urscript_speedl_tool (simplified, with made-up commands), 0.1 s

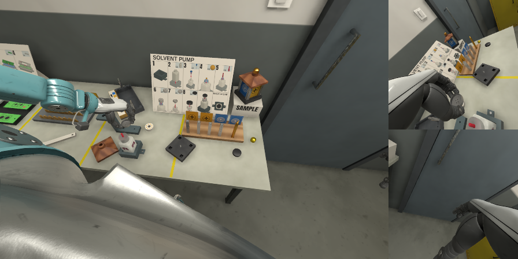R 603 475 187, 0 100 0, 63 0 78, 96, tips 15 -12 123, 24 105 124, 6 106 125. L -264 472 374, 2 100 2, -73 2 -69, 28, tips 15 -25 125, 24 -67 126, 6 -68 125. Base. Camera 677, 0 81 59, 100 0 0

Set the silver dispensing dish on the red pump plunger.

right: speedl(in_tool([0.000, 0.000, 0.000, 0.00, 0.00, 0.00]), a=5)
right: rq_move(0)
right: set_thumb([0.000, 0.000, 0.000])
right: set_index([0.000, 0.000, 0.000])
right: set_middle([0.000, 0.000, 0.000])
left: speedl(in_tool([-0.038, 0.079, 0.047, 0.00, 0.00, 0.04]), a=5)
left: rq_move(221)
left: set_thumb([0.000, 0.000, 0.000])
left: set_index([0.000, 0.000, 0.000])
left: set_middle([0.000, 0.000, 0.000])
set_base([0.000, 0.000, 0.00])
